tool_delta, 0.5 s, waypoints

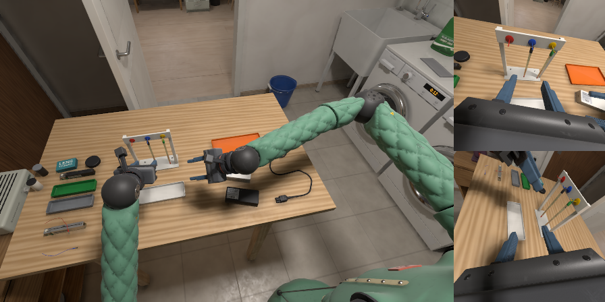R -109 658 436, -84 52 17, -17 -54 82, 50. L -268 632 440, -4 58 81, 100 0 5, 50. Camera 1623, 1 78 62, 100 -2 0

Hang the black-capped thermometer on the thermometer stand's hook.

R500499501500500500500 L498500496500500500500
